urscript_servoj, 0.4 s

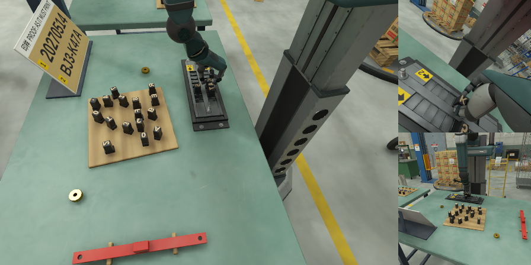R joints -1 73 112 28 -169, 303 -16 48, 7 -11 -99, -99 13 -8, 15, tips 16 26 124, 15 67 125, 7 44 66. Torso joints 930. Base. Camera 508 550 555, -18 -57 -80, -97 25 4
servoj([-0.0195, 1.2699, 1.9531, 0.4896, -2.9547])
rq_move(216)
set_thumb([0.016, 0.026, 0.124])
set_index([0.015, 0.067, 0.125])
set_middle([0.007, 0.044, 0.066])
set_torso([0.930])
set_base([0.000, 0.000, 0.0000])

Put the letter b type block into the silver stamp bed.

servoj([-0.0325, 1.1625, 2.0284, 0.5038, -2.9297])
rq_move(196)
set_thumb([0.015, 0.021, 0.124])
set_index([0.015, 0.073, 0.125])
set_middle([0.006, 0.045, 0.071])
set_base([0.000, 0.000, 0.0003])
